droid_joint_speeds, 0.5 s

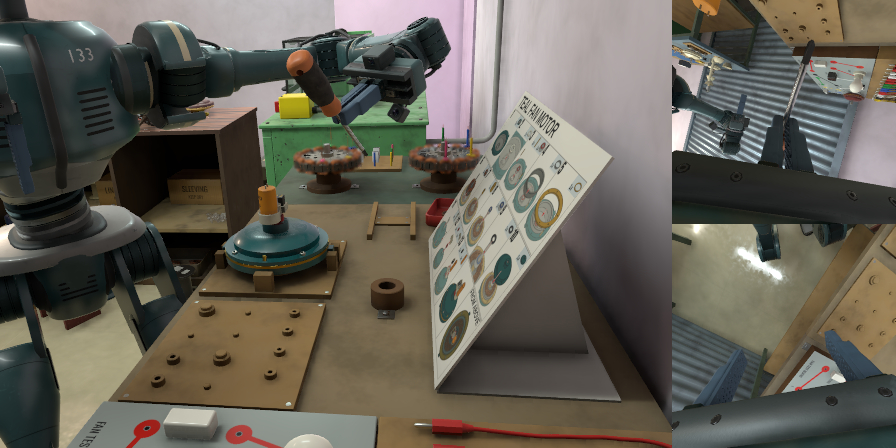R joints 108 38 -81 116 -69 101 -99, 357 -119 236, 0 0 -100, 0 100 0, 92. L joints 71 88 -64 98 155 -74 -73, 409 319 259, 17 -91 -37, 98 20 -5, 5. Torso joints 334. Base. Camera 1004 -118 386, -76 53 -36, 59 81 -5

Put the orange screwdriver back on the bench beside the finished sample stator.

[0.00, 0.00, 0.00, 0.00, 0.00, 0.00, 0.00, 0.17, 0.02, 0.29, 0.13, 0.08, -0.49, -0.27, 0.42, 1.00, 0.000, 0.000, 0.000, 0.000]
